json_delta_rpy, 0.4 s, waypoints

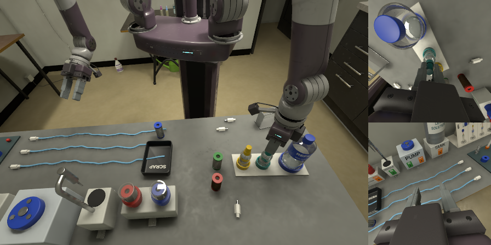R 456 -298 201, 83 12 -54, 14 -99 -1, 47. L 362 440 123, 2 0 -100, 97 -26 2, 17. Base. Camera 730 337 596, -58 -32 -75, -41 91 -7

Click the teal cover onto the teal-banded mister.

{"right": {"position": {"x": 0.3, "y": 0.4, "z": 0.1}}, "left": {"position": {"x": -1.5, "y": -0.5, "z": -10.0}, "rotation": {"roll": -0.1, "pitch": 0.4, "yaw": 0.0}, "grip": 0.00}, "base": {"forward": -0.1, "left": 0.0, "turn_left": 0.0}}
